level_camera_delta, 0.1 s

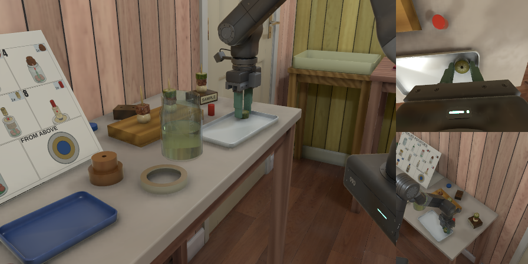R 121 319 958, 0 100 -1, 62 0 78, 37. Camera 340, -1 37 93, 100 2 0

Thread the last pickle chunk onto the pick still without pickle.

R501499500500500500498
